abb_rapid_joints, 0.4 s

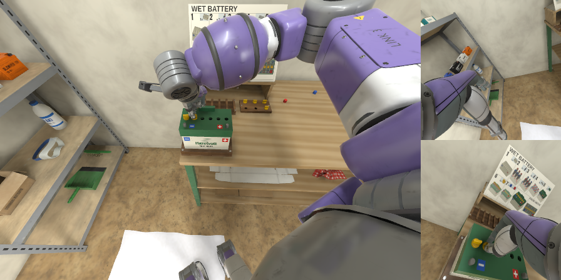R joints 116 38 -107 117 58 -96 122, 479 -155 1024, 0 0 -100, 75 -67 0, 0, tips 15 38 125, 16 54 126, 7 45 63, -10 43 55. L joints 3 54 49 134 68 -98 14, 331 398 1096, 0 0 -100, -100 0 0, 96, tips 15 12 123, 21 -106 124, 4 -106 125, -13 -107 122. Torso joints 489. Base. Head -27 53. Camera 120 -34 1372, 53 -28 -80, -46 -89 0
T_ROB_R: MoveAbsJ [116.1,38.4,-107.2,117.1,58.1,-95.6,122.0], vmax, fine, tool0;
T_ROB_R: g_MoveTo 0.0;
T_ROB_R: Set_thumb [14.8,37.7,124.5];
T_ROB_R: Set_index [16.4,53.5,125.5];
T_ROB_R: Set_middle [6.6,44.9,62.9];
T_ROB_R: Set_ring [-10.0,42.8,55.4];
T_ROB_L: MoveAbsJ [3.1,54.0,48.7,134.0,68.5,-98.2,14.4], vmax, fine, tool0;
T_ROB_L: g_MoveTo 96.0;
T_ROB_L: Set_thumb [15.1,12.0,123.1];
T_ROB_L: Set_index [21.1,-105.7,124.2];
T_ROB_L: Set_middle [4.0,-106.2,125.3];
T_ROB_L: Set_ring [-12.5,-106.9,121.5];
Set_torso [489.0];
Set_base [0.0,0.0,0.0];
Set_head [-27.5,53.4];

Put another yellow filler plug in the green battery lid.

T_ROB_R: MoveAbsJ [120.4,50.6,-110.8,123.6,52.5,-71.5,87.6], vmax, fine, tool0;
T_ROB_R: Set_thumb [14.3,35.7,124.7];
T_ROB_R: Set_index [16.6,54.9,125.5];
T_ROB_R: Set_middle [6.6,45.0,62.8];
T_ROB_R: Set_ring [-9.9,42.0,55.9];
Set_head [-27.4,53.3];
